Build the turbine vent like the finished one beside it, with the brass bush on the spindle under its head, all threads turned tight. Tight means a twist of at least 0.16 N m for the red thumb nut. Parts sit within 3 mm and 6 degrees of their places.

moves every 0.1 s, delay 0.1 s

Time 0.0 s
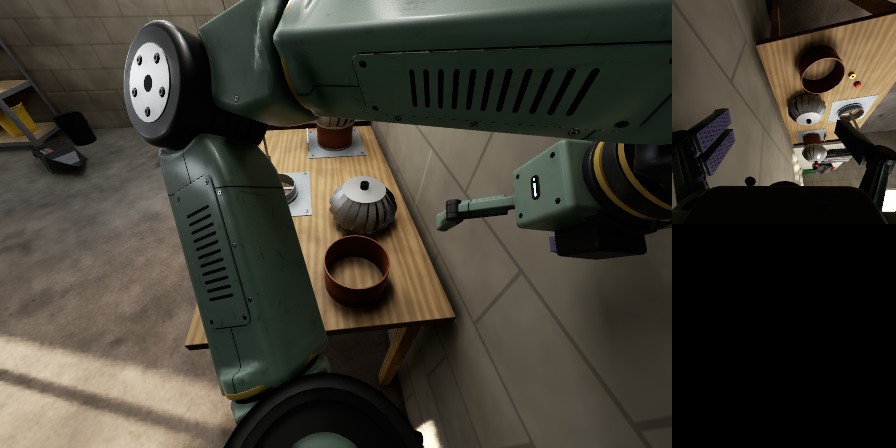C546 R546555304501586551401496509120e467522313 E494545

hold
B500503498
B499509494
B499514490
B499514491
B500508495
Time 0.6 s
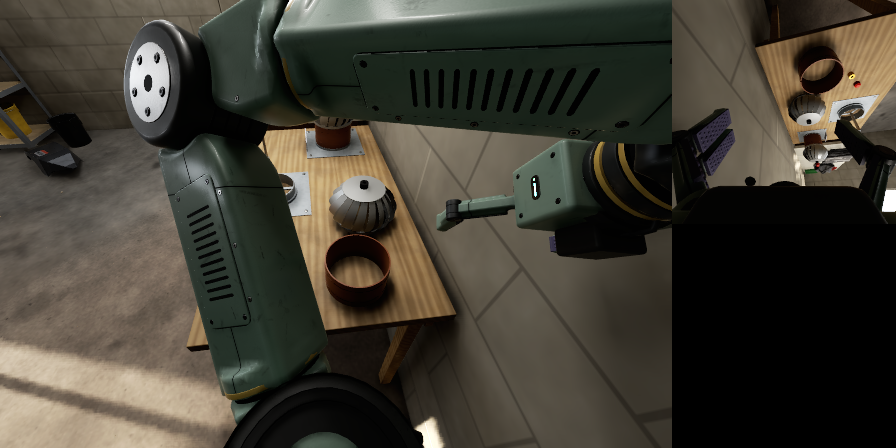C546 R546555304501586551401496509120e468522313 E494545

hold
B500501499
B500502499
B500503498
B500504497
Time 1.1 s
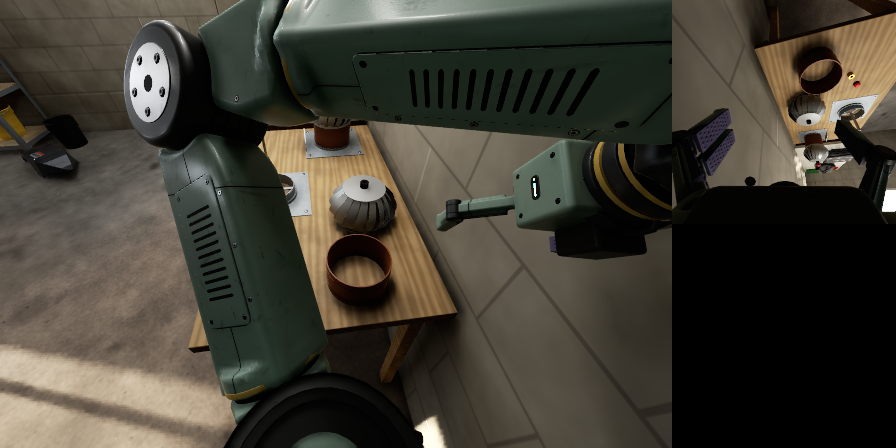C546 R546555304501586551401496509120e468522313 E494545

B499505496
B499506496
B499507496
B500508495
B500509494
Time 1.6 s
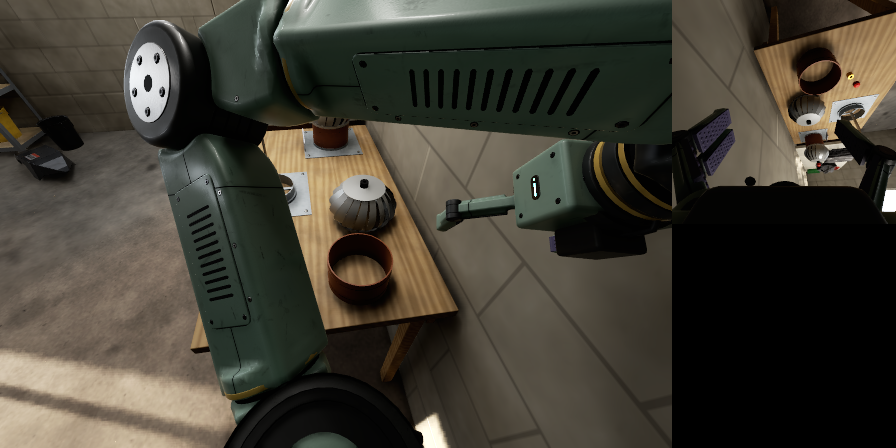C546 R546555304501586551401496509120e468522313 E494545

B500510494
B499510494
B499510493
B499510493
B500511492
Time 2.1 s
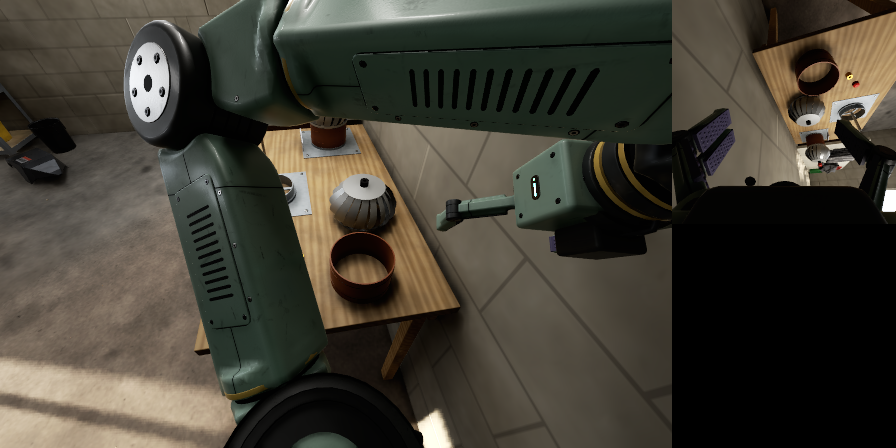C546 R546555304501586551401496509120e468522313 E494545

B500511493
B499512492
B499512492
B499512492
B499511493
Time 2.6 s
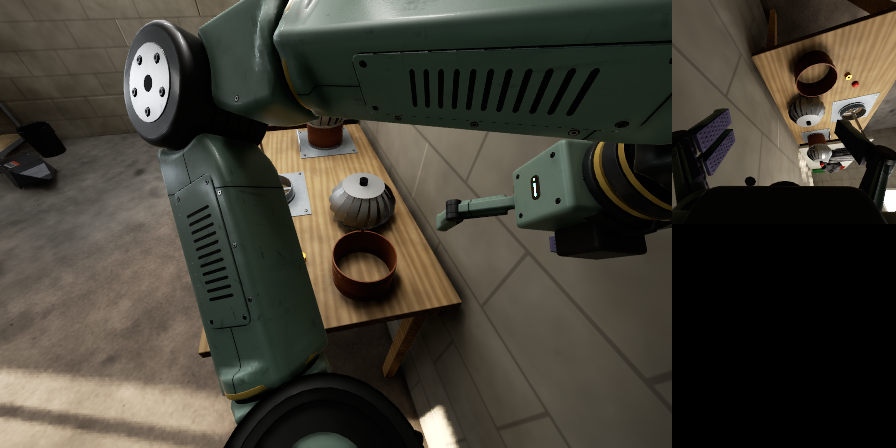C546 R546555304501586551401496509120e468522314 E494545

B499511493
B500511493
B500511493
B499510493
B499509493
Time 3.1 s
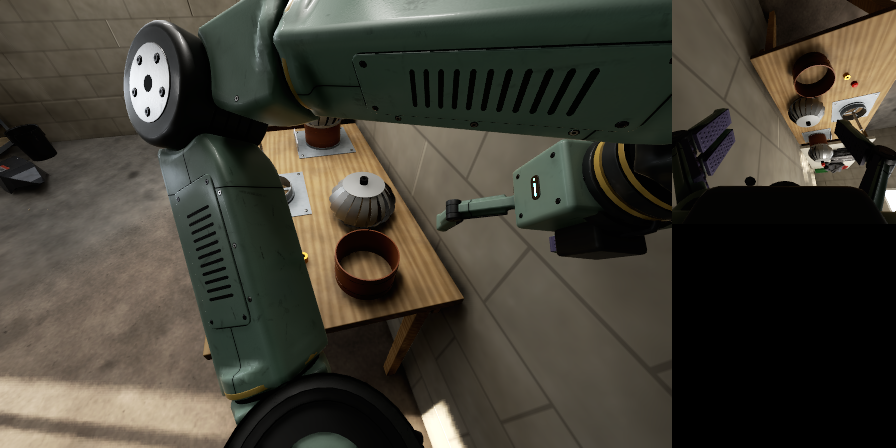C546 R546555304501586551401496509120e468522313 E494545

B499509494
B500509495
B500508495
B500506496
B499506496
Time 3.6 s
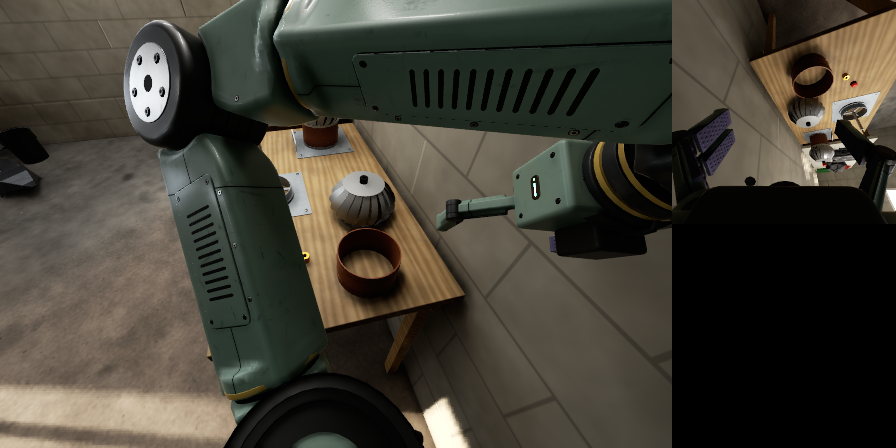C546 R546555304501586551401496509120e468522313 E494545

B499505497
B500504497
B500503498
B500502498
hold
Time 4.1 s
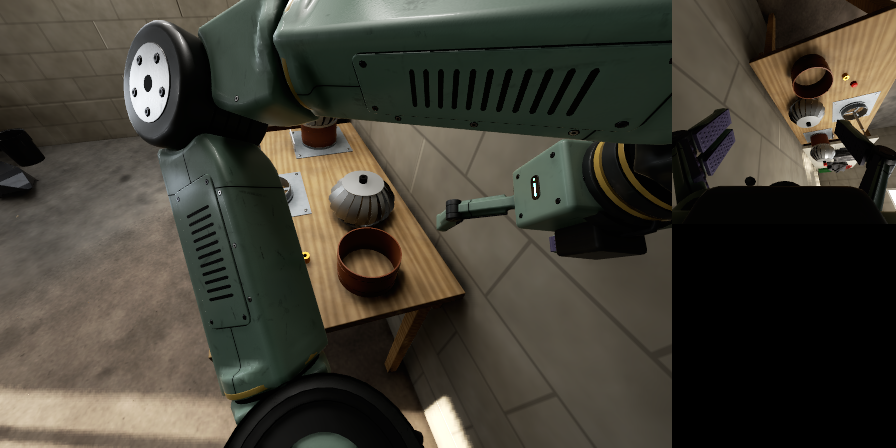C546 R546555304501586551401496509120e467522313 E494545

hold
hold
hold
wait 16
E506501
E524503
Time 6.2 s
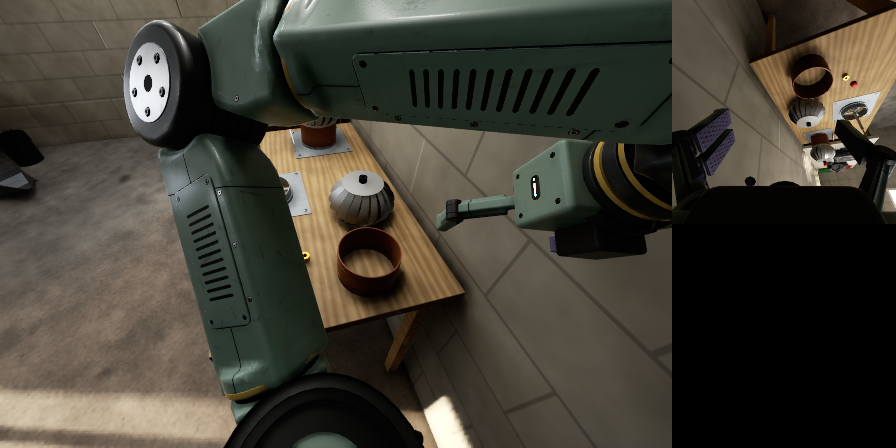C546 R546555304501586551401496509120e467522313 E494545

E551507
E584511
E614515
E639518
E657520
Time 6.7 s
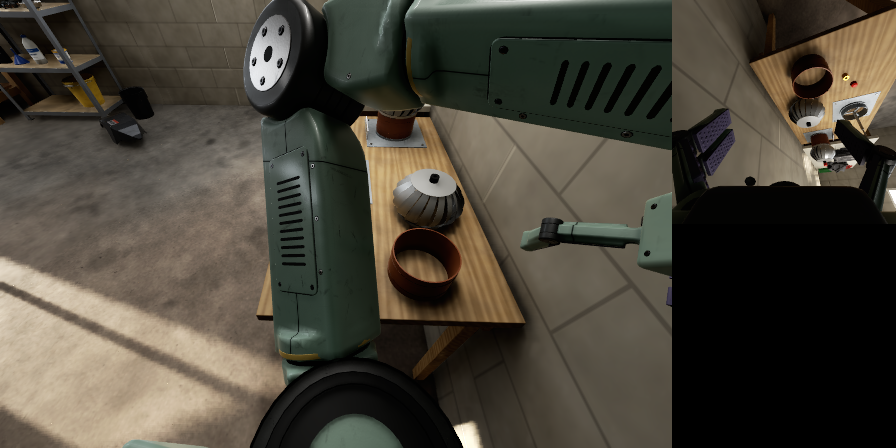C548 R569554284518586547410496543120e498521319 E514548

E668521
E669522
E662521
E645519
E622516
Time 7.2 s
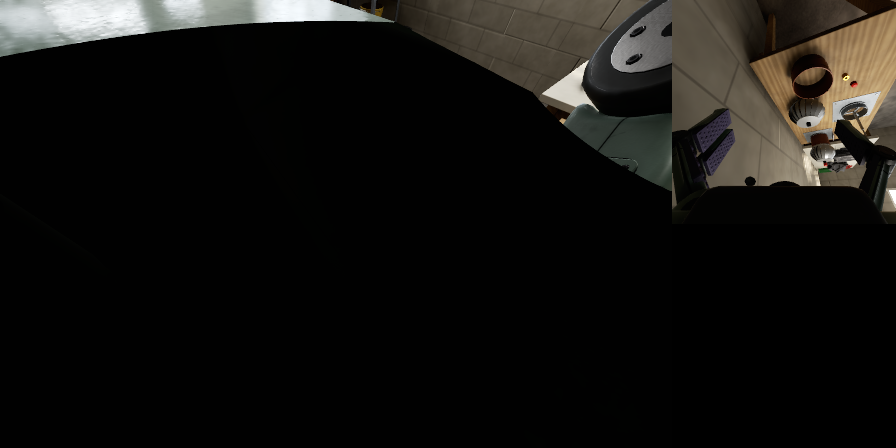C554 R584552215547586518472496596120e564519292 E563554

E593512
E558507
hold
hold
hold
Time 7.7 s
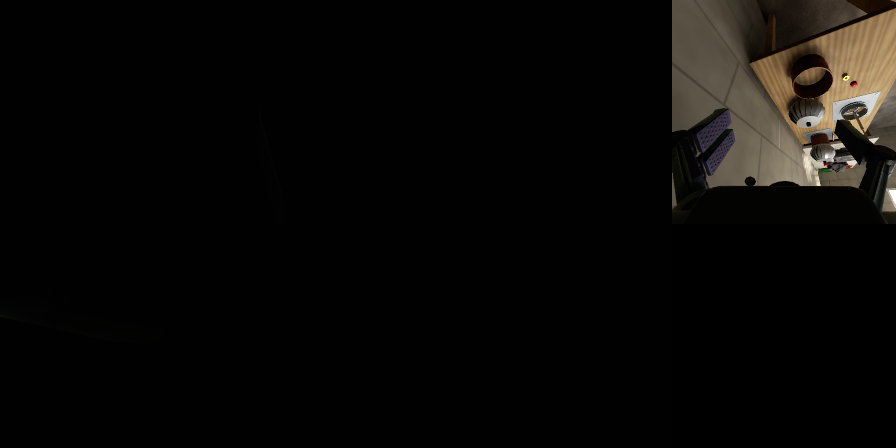C557 R570551184551586498512496599120e581518262 E585557

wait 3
E499501
E486504
E459512
E425521
E395530
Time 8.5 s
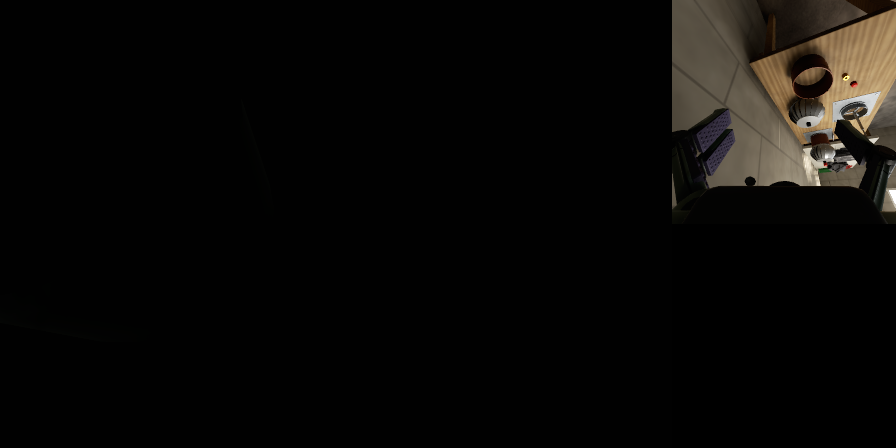C559 R574551189551586502504496600120e579518269 E581559

E379535
E382534
E405527
E441517
hold
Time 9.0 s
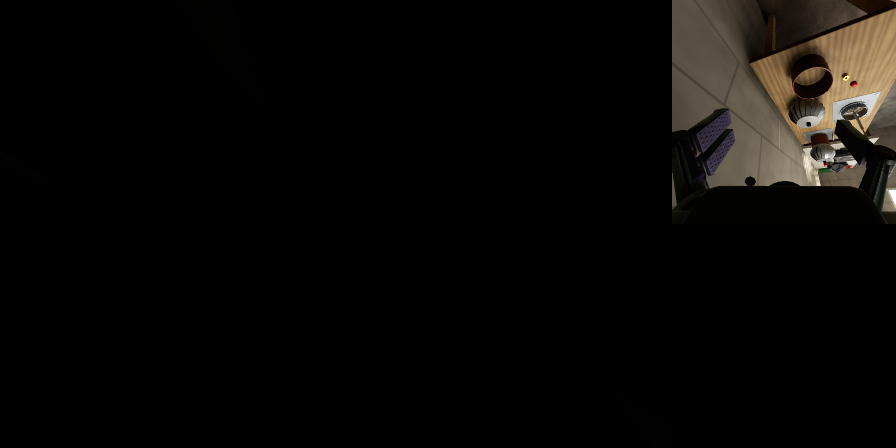C568 R586549239542586528451496587120e549515309 E549568

hold
hold
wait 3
E497499
E480491
E450477
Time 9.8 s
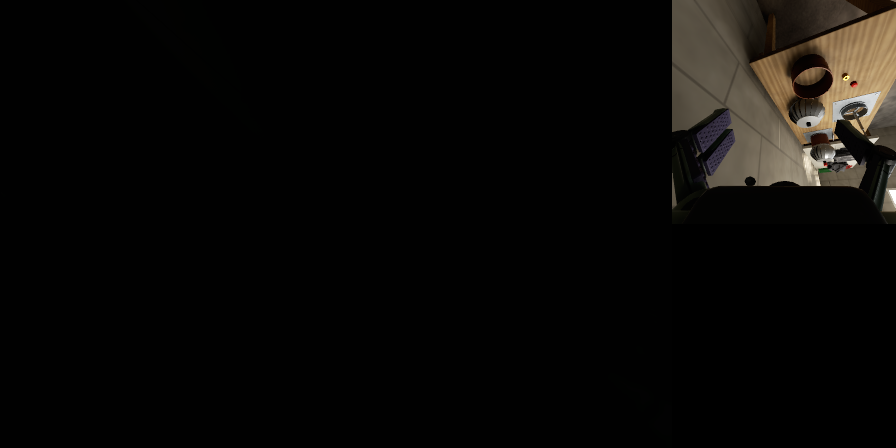C569 R586549245540586531445496584120e544515313 E546569

E415461
E384448
E366440
E362438
E376444
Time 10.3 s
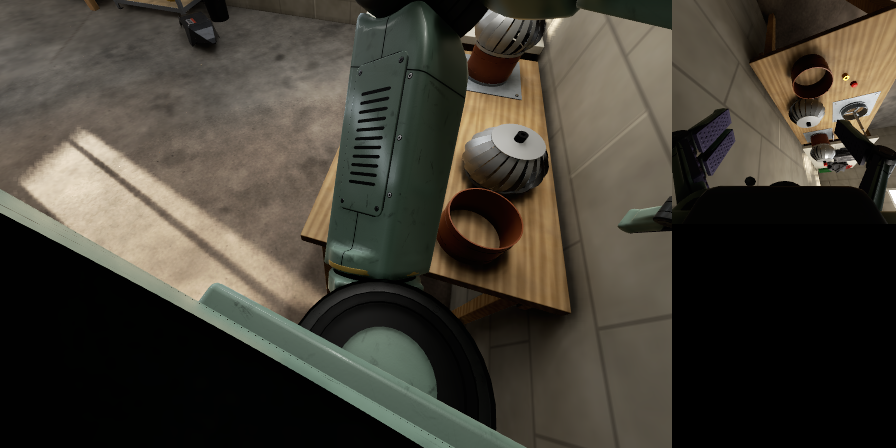C558 R575551276524586544416496554120e509518321 E522558

E404457
E441473
hold
hold
hold
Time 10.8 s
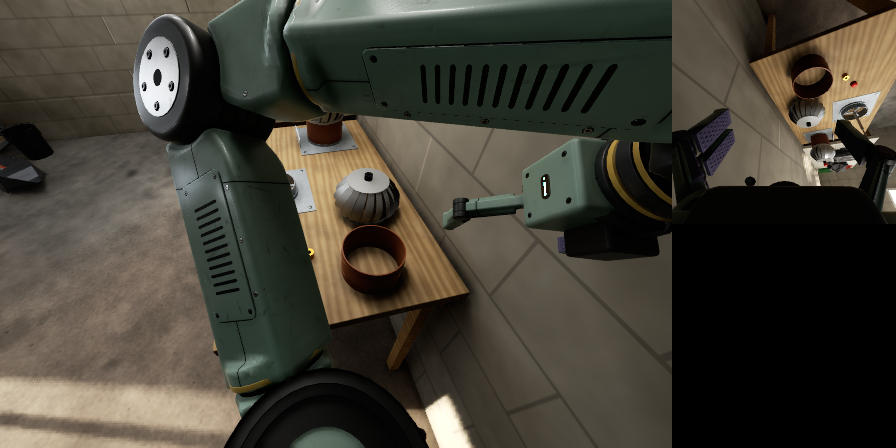C546 R547555303501586551401496510120e468522314 E495546

hold
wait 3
B504505500
B510512500
B517521500
B523528500
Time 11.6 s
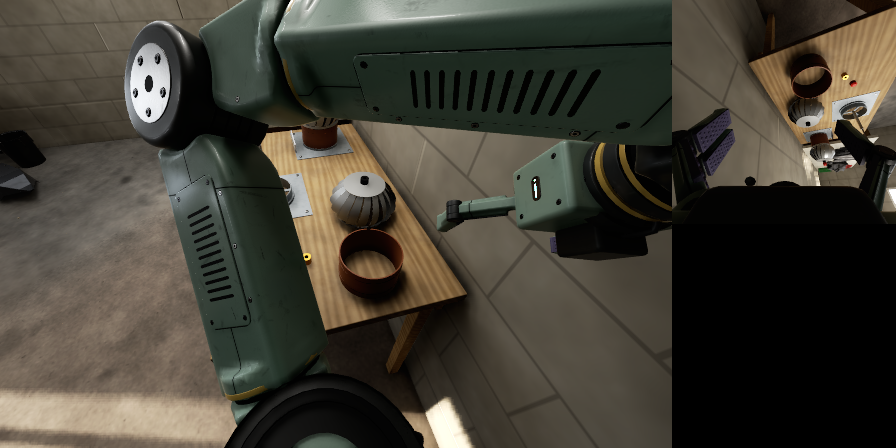C545 R546555304501586551401495509120e467522314 E494545

B527534500
B531538500
B533541501
B533541501
B532539500
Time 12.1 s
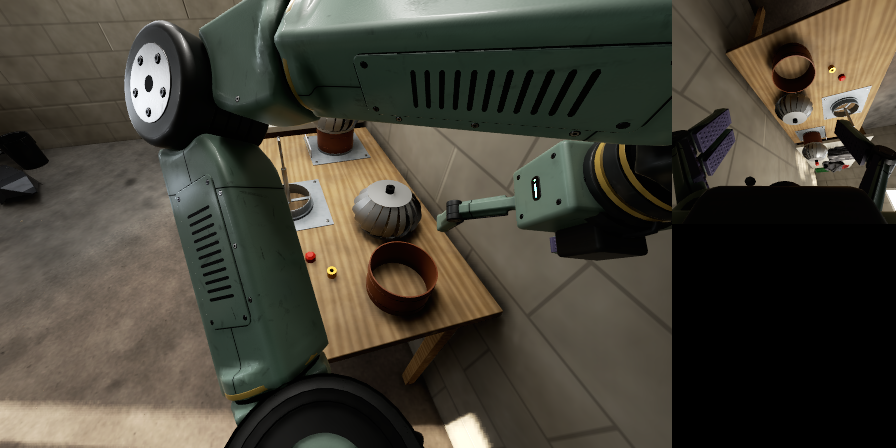C545 R546555304501586551401496509120e468522313 E494545

B530536500
B526532500
B520526500
B514518500
B507509500
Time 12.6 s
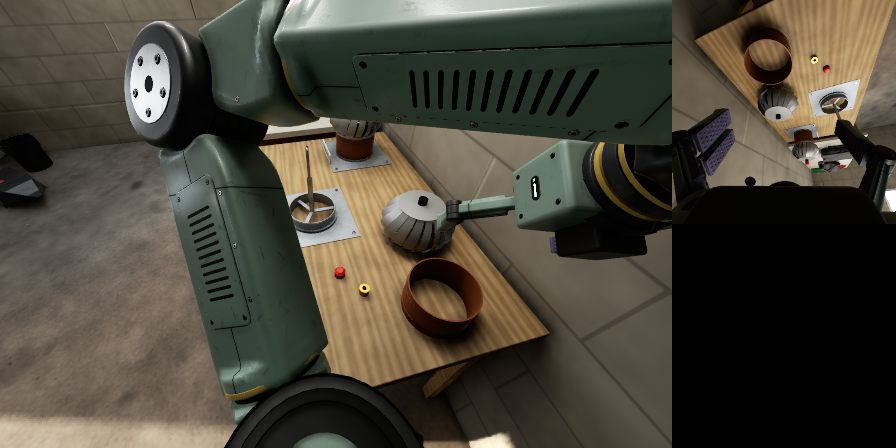C546 R546555304501586550401496509120e468522313 E494545

hold
hold
hold
hold
R500501501500501500460
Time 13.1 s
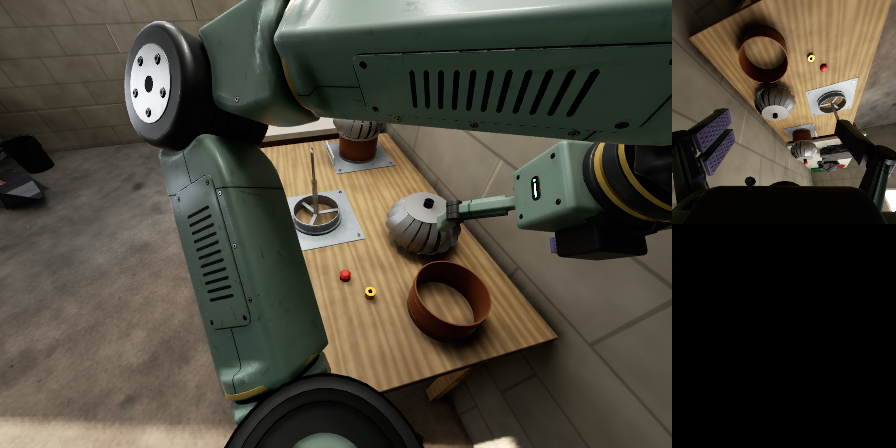C545 R546555304501586551401496509120e467522314 E494545

R504506501501506503460
R507513502501513506460
R510519503501520509460
R512521503502524511460
R512521503502526512460e512517517
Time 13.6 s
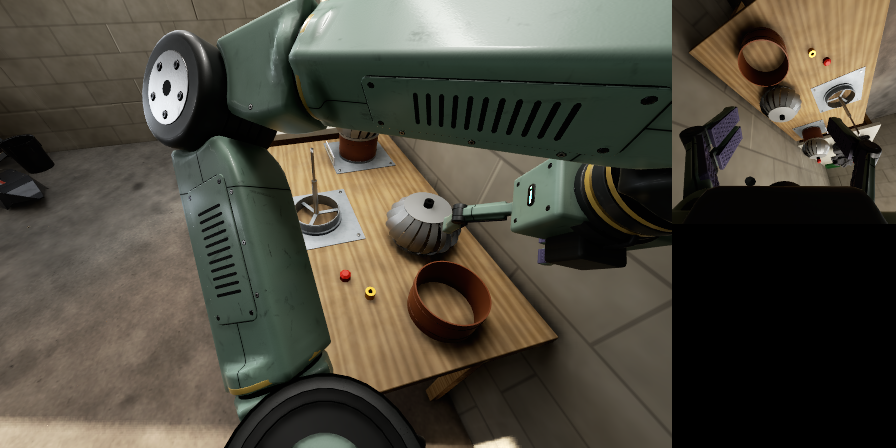C545 R549560305503586551404488525102e470524316 E494545

R512520503502527512460e512520518
R510519503502527511460
R510518502502527512468
R509516502502527512500
R509515502502527512500
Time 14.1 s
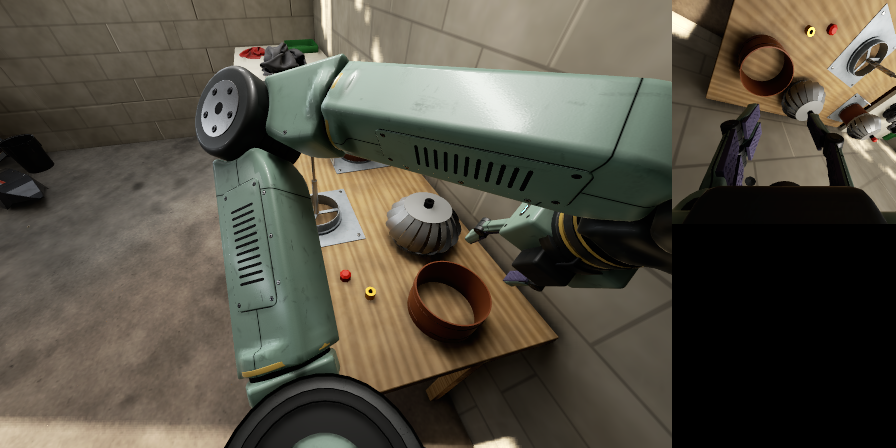C545 R555570306509585552430468564056e475533324 E494545

R508515503502527512500e496506503
R508514502502527512500e495503501
R507513502502527512500
R508514502502528512500
R508514502502527512500
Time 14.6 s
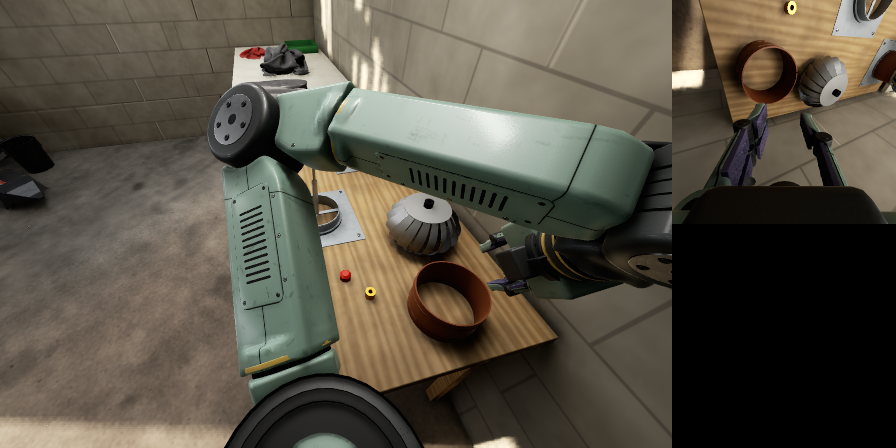C545 R559578307515586549476455586042e476538327 E494545

R507513501502526512500
R507512501502527512500
R507513502502528512500e496503500
R507513502502527512500e495500499
R506513502502526512500
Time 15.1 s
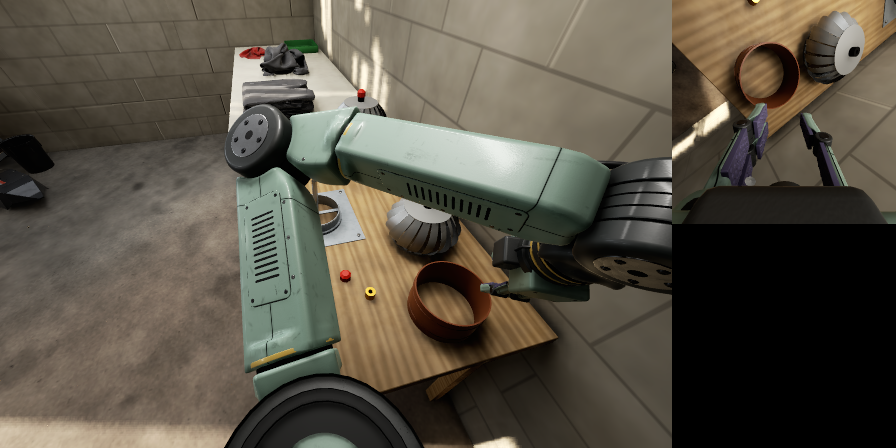C545 R563585308519588544528452583042e476544330 E494545

R507513501502527512500
R508513502502527511500
R508514502502527512500
R507514502502526512500
R508515502502527512500
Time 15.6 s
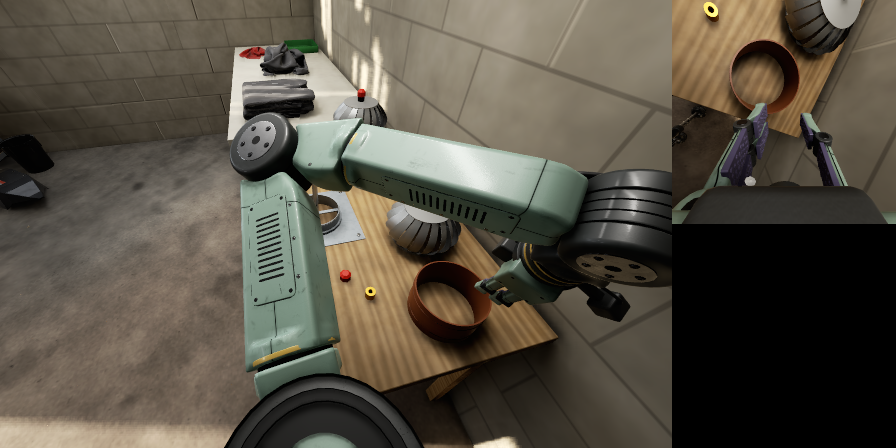C545 R566591309519590538572460557042e478548332 E494545

R508515502502527512500
R508516502502527512500
R509517502502527512500
R510519503502527512500e512511505
R511520503503527512500e513512506
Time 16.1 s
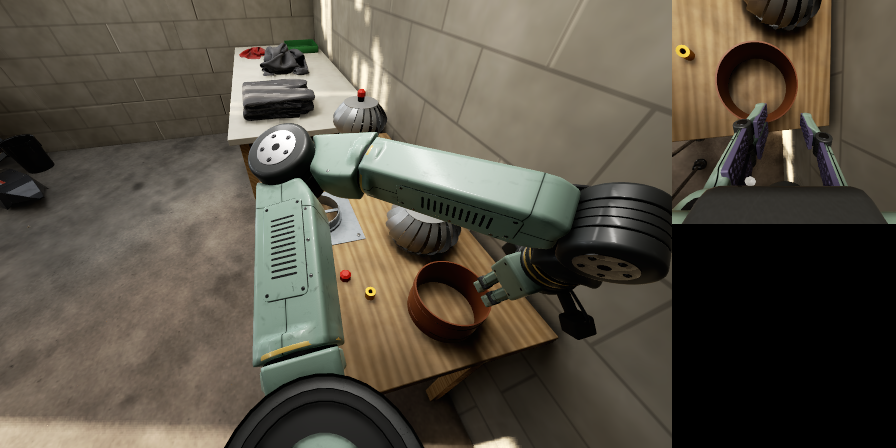C545 R571599310516593533596478515042e482553334 E494545

R511521503502527511500
R511521503502525511500
R509518503502520509500
R507513502502515506500
R504507501501508503500
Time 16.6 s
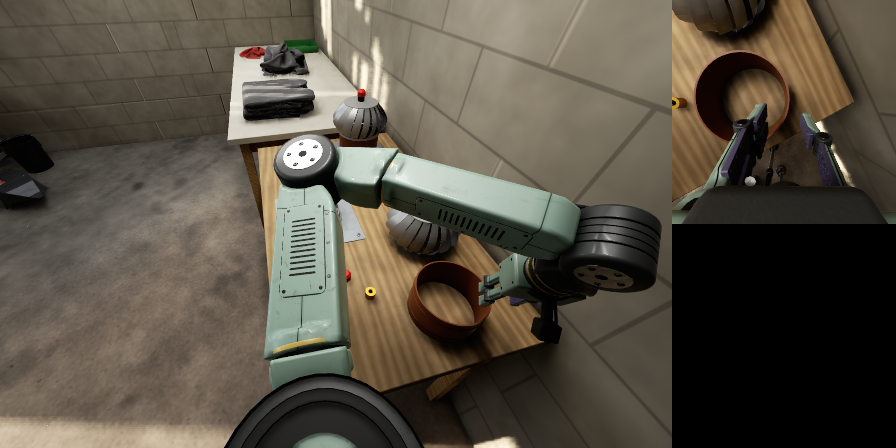C545 R576610312512595530596497472042e489558336 E494545

R502502500500503501500
hold
R500500500
R500501500
R501507502
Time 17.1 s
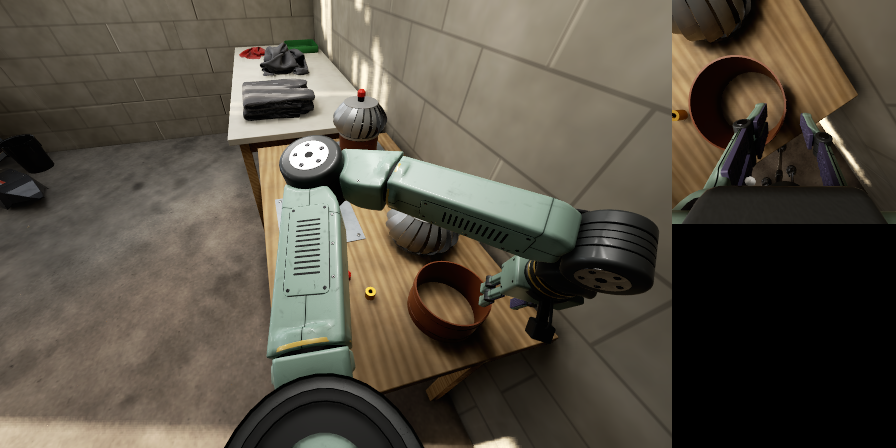C545 R577612312511595530593500465042e491558336 E494545

R501513504
R502520506
R503525507
R504528508
R504527508
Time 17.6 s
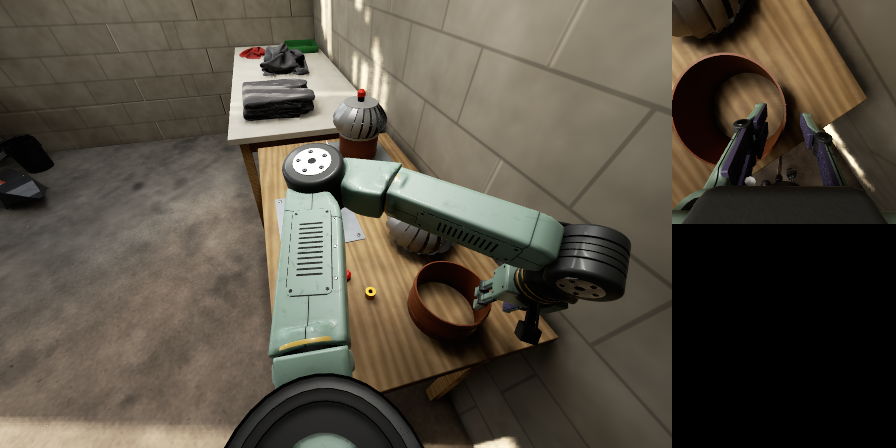C545 R578621315511595530594500465042e491562337 E494545

R503520506
R501513504
R500506502
hold
hold
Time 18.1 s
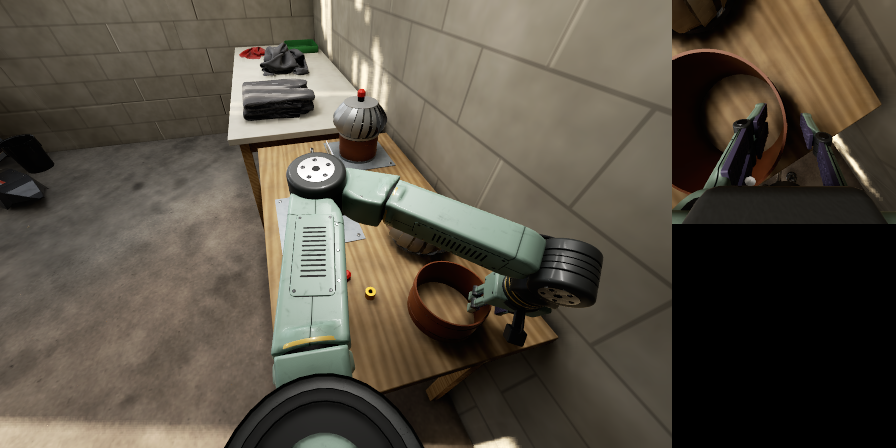C545 R579628317511595530594500465042e491566338 E494545

R500500499500500500460
R500500500500500500460
R500500500500500500460
R500500500500500500461
hold
hold
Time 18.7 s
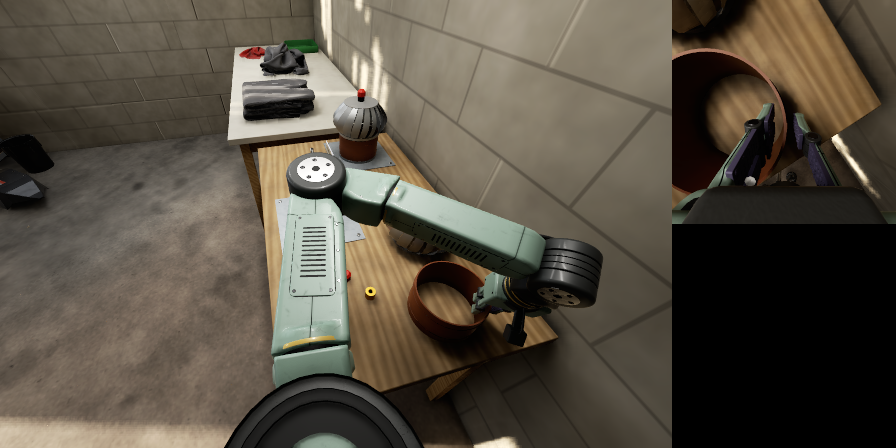C545 R579628317511595530594500465019e491566338 E494545

hold
hold
hold
hold
hold
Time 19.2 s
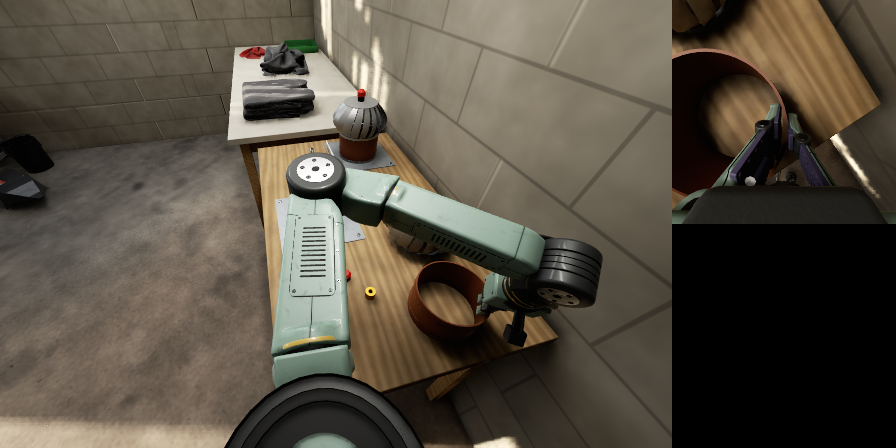C545 R579628317512595529594499465006e491566338 E494545

hold
R499491502e498498500
R496480505500499501500e495493499
R490466512500498500500e486485496
R484457518500497500500e478481494
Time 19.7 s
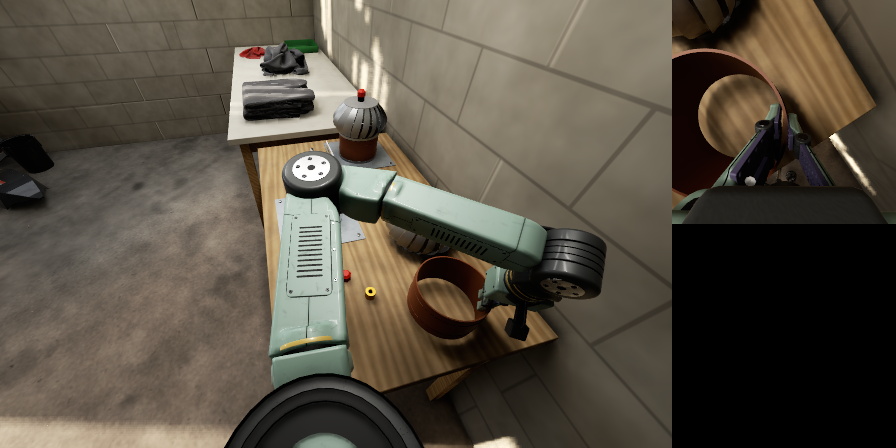C545 R578623318511595529594500465006e490565337 E494545

R479453524501496500500e472482493
R477454526500495500500
R475457528500495500500
R474457529500495501500
R474459529501496501500
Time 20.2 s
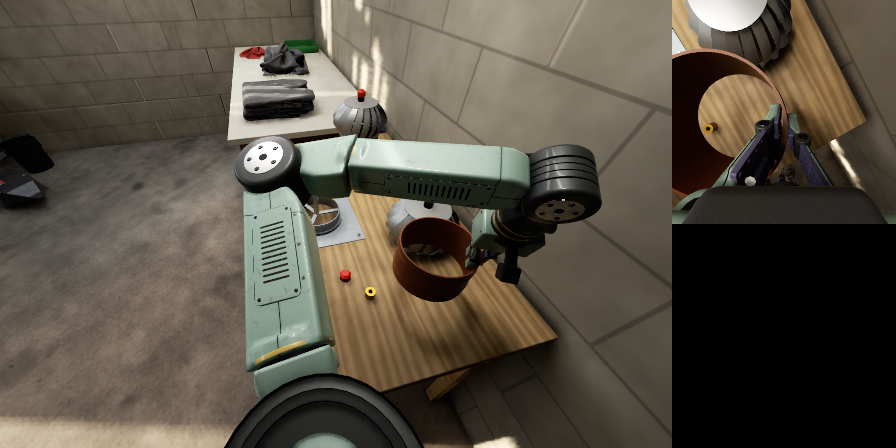C545 R567601331510595530596498472006e476557334 E494545

R474458531501495501500
R472460532501495500500e474475482
R471461533500495500500e476474481
R470464533501495500500e479482484
R470468535501495500500
